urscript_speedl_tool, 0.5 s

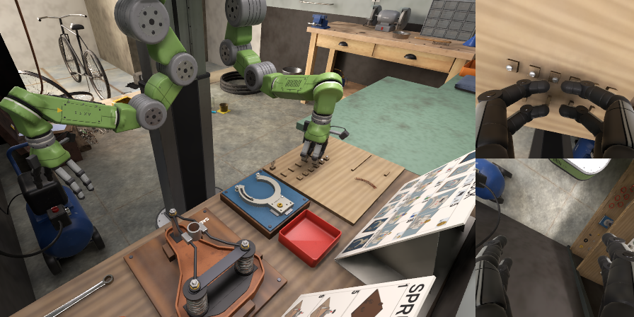R -502 520 584, 0 100 0, 96 0 -28, 126, tips 18 -74 147, 18 74 147, -18 74 147, -18 -74 147. L 263 527 741, 0 100 1, -53 1 -85, 13, tips 19 15 131, 18 -14 131, -18 -15 131, -18 14 130. Base. Camera 1365, 1 58 82, 100 -1 0

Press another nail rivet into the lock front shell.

speedl(in_tool([0.000, 0.000, 0.000, 0.00, 0.00, 0.00]), a=5) # right
rq_move(0) # right
set_thumb([0.000, 0.000, 0.000]) # right
set_index([0.000, 0.000, 0.000]) # right
set_middle([0.000, 0.000, 0.000]) # right
set_ring([0.000, 0.000, 0.000]) # right
speedl(in_tool([-0.001, -0.002, 0.019, -0.01, 0.01, 0.00]), a=5) # left
rq_move(230) # left
set_thumb([0.000, 0.000, 0.000]) # left
set_index([0.000, 0.000, 0.000]) # left
set_middle([0.000, 0.000, 0.000]) # left
set_ring([0.000, 0.000, 0.000]) # left
set_base([0.000, 0.000, 0.000])
